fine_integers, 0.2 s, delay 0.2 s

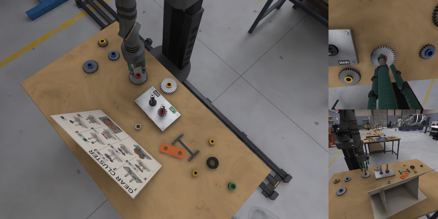R 452 209 70, 0 0 -100, 66 -75 0, 46. Base. Camera 721 664 953, -24 -22 -94, -74 68 3
45232,20930,7004,-29380,-11079,11,4631,0,0,0

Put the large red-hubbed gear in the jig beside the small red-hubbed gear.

45237,20903,5823,-29382,-11081,3,4633,0,0,0
